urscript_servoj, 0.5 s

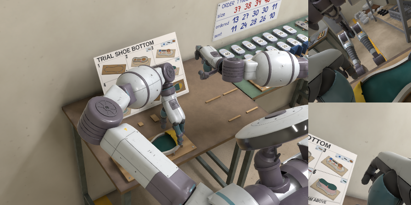R joints 138 60 -92 126 32 -80 91, 786 -239 213, 52 -3 -85, 81 -29 51, 31, tips 24 23 135, 24 94 137, 8 54 93. L joints 146 23 -114 94 143 -91 -118, 620 11 71, -2 1 -100, 100 3 -2, 62, tips 22 -2 153, 21 -114 154, 8 -54 92. Torso joints 290. Base. Camera -260 717 1249, 61 -42 -67, -55 -84 3
servoj([2.3999, 1.0516, -1.6063, 2.2065, 0.5651, -1.4044, 1.5830]) # right
rq_move(188) # right
set_thumb([0.024, 0.023, 0.135]) # right
set_index([0.024, 0.094, 0.137]) # right
set_middle([0.008, 0.054, 0.093]) # right
servoj([2.5518, 0.3935, -1.9856, 1.6430, 2.4928, -1.5928, -2.0586]) # left
rq_move(122) # left
set_thumb([0.022, -0.002, 0.153]) # left
set_index([0.021, -0.114, 0.154]) # left
set_middle([0.008, -0.054, 0.092]) # left
set_torso([0.290])
set_base([0.000, 0.000, 0.0000])

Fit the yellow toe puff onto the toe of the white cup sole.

servoj([2.4030, 1.0519, -1.6042, 2.2072, 0.5681, -1.4060, 1.5812]) # right
set_thumb([0.024, 0.022, 0.136]) # right
set_index([0.024, 0.093, 0.137]) # right
set_middle([0.008, 0.054, 0.092]) # right
servoj([2.6065, 0.3771, -1.8561, 1.5851, 2.5600, -1.7275, -1.9722]) # left
rq_move(123) # left
set_thumb([0.022, -0.001, 0.153]) # left
set_middle([0.008, -0.054, 0.093]) # left
set_torso([0.289])
